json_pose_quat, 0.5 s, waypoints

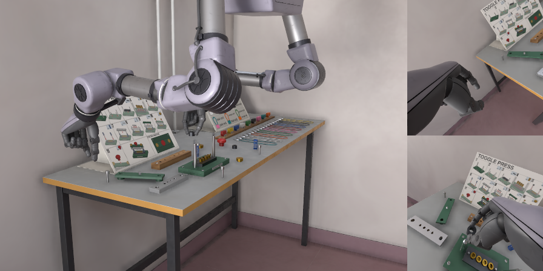R 326 -185 153, -3 34 -94, 100 9 0, 8, tips 15 30 124, 22 60 126, 5 45 63, -12 43 56, -28 40 51. L 353 301 181, -4 -14 -99, -97 26 0, 15, tips 15 -25 124, 22 -67 126, 5 -44 74, -11 -40 66, -27 -38 59. Base. Camera -474 1121 496, 49 -84 -23, -87 -50 0
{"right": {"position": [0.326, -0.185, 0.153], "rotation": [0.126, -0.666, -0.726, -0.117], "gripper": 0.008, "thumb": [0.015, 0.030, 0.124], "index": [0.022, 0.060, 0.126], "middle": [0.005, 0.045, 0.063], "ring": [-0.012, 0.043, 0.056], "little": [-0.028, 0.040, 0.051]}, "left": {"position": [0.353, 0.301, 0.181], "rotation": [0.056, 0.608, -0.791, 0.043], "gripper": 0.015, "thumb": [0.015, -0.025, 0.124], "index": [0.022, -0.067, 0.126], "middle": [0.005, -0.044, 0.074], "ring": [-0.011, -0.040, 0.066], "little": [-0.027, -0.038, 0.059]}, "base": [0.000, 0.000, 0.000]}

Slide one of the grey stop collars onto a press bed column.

{"right": {"position": [0.312, -0.183, 0.143], "rotation": [0.122, -0.698, -0.695, -0.121], "gripper": 0.000, "thumb": [0.016, 0.034, 0.124], "index": [0.022, 0.056, 0.124], "middle": [0.005, 0.044, 0.065], "ring": [-0.012, 0.042, 0.058], "little": [-0.028, 0.039, 0.053]}, "left": {"position": [0.354, 0.301, 0.181], "thumb": [0.015, -0.026, 0.124], "index": [0.023, -0.067, 0.126]}}
